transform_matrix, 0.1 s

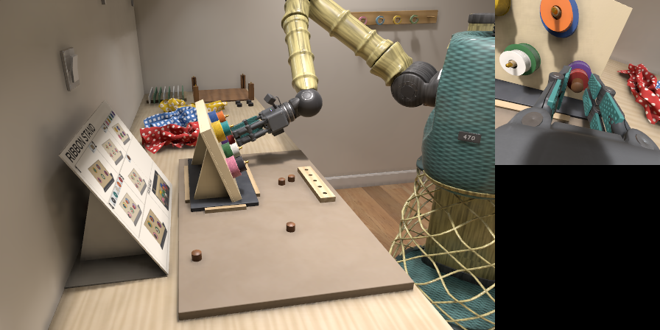R 626 -541 900, 71 -60 -37, -64 -77 1, 33. Base. Camera 1474 235 1262, -70 -61 -37, -65 76 -2
matrix: 0.291 -0.642 0.709 0.626 -0.235 -0.766 -0.598 -0.541 0.927 0.008 -0.374 0.900; gripper: 0.033
base: 0.000 0.000 0.000

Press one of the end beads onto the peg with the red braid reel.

matrix: 0.293 -0.642 0.709 0.626 -0.235 -0.767 -0.597 -0.541 0.927 0.008 -0.376 0.900; gripper: 0.035
